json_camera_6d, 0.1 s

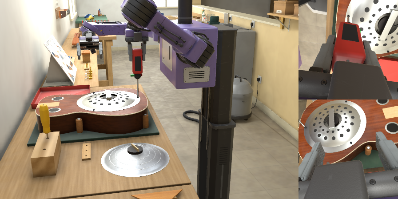R -286 -213 1568, 15 75 -65, -99 7 -15, 94. L -53 -180 1399, 1 95 33, -99 6 -16, 46. Base. Camera 552, -2 -95 -32
{"right": {"position": [-0.286, -0.213, 1.568], "rotation": [0.068, -0.660, -0.748, -0.986, 0.071, -0.152], "gripper": 0.094}, "left": {"position": [-0.053, -0.180, 1.399], "rotation": [0.167, 0.321, -0.932, -0.986, 0.060, -0.155], "gripper": 0.046}, "base": [0.000, 0.000, 0.000]}

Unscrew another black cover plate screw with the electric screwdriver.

{"right": {"position": [-0.287, -0.213, 1.568], "rotation": [0.067, -0.660, -0.748, -0.986, 0.072, -0.152], "gripper": 0.094}, "left": {"position": [-0.056, -0.197, 1.391], "rotation": [0.167, 0.317, -0.934, -0.986, 0.063, -0.155], "gripper": 0.036}, "base": [0.000, 0.000, -0.001]}
